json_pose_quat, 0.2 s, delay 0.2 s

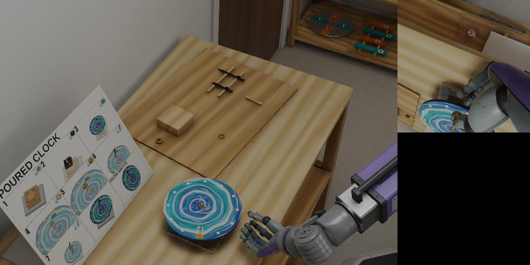R 519 253 84, 83 -56 -5, -4 2 -100, 21, tips 15 30 122, 22 68 124, 4 64 123, -13 66 119, -28 67 108. Base. Camera 390 1247 1369, 18 -69 -70, -96 -27 1
{"arm": {"position": [0.519, 0.253, 0.084], "rotation": [0.323, -0.341, 0.638, -0.610], "gripper": 0.021, "thumb": [0.015, 0.030, 0.122], "index": [0.022, 0.068, 0.124], "middle": [0.004, 0.064, 0.123], "ring": [-0.013, 0.066, 0.119], "little": [-0.028, 0.067, 0.108]}, "base": [0.000, 0.000, 0.000]}

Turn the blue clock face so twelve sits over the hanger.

{"arm": {"position": [0.533, 0.251, 0.137], "rotation": [0.226, -0.412, 0.773, -0.427], "gripper": 0.031, "thumb": [0.015, 0.024, 0.122], "index": [0.021, 0.076, 0.123], "middle": [0.004, 0.071, 0.123], "ring": [-0.013, 0.071, 0.120], "little": [-0.027, 0.073, 0.108]}}
